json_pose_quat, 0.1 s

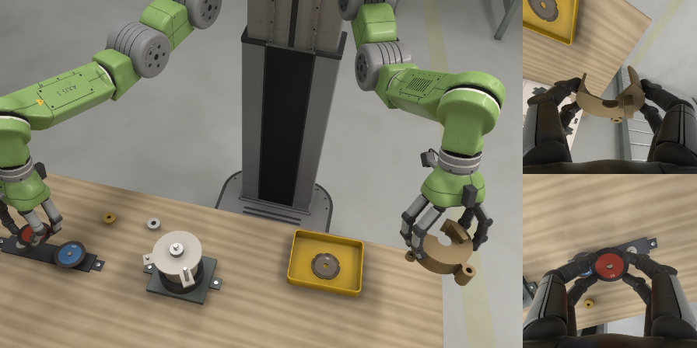R 600 -375 94, 20 -6 -98, -24 -97 1, 34, tips 19 -24 146, 18 26 147, -18 27 147, -18 -28 147. L 484 376 197, 34 15 -93, -43 90 -1, 80, tips 18 49 146, 18 -47 147, -18 -47 146, -18 49 147. Base. Camera 941 148 859, -61 -13 -78, -25 97 3
{"right": {"position": [0.600, -0.375, 0.094], "rotation": [0.015, 0.987, -0.122, 0.103], "gripper": 0.034, "thumb": [0.019, -0.024, 0.146], "index": [0.018, 0.026, 0.147], "middle": [-0.018, 0.027, 0.147], "ring": [-0.018, -0.028, 0.147]}, "left": {"position": [0.484, 0.376, 0.197], "rotation": [0.186, -0.218, 0.957, 0.039], "gripper": 0.080, "thumb": [0.018, 0.049, 0.146], "index": [0.018, -0.047, 0.147], "middle": [-0.018, -0.047, 0.146], "ring": [-0.018, 0.049, 0.147]}, "base": [0.000, 0.000, 0.000]}

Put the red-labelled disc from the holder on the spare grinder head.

{"right": {"position": [0.594, -0.319, 0.116], "rotation": [0.018, 0.979, -0.103, 0.176], "gripper": 0.019, "thumb": [0.019, -0.015, 0.144], "index": [0.018, 0.011, 0.143], "middle": [-0.018, 0.011, 0.142], "ring": [-0.018, -0.011, 0.142]}, "left": {"position": [0.483, 0.377, 0.198], "rotation": [0.187, -0.217, 0.957, 0.038], "gripper": 0.065, "thumb": [0.018, 0.018, 0.141], "index": [0.023, 0.004, 0.133], "middle": [-0.013, 0.003, 0.132], "ring": [-0.013, -0.004, 0.132]}}
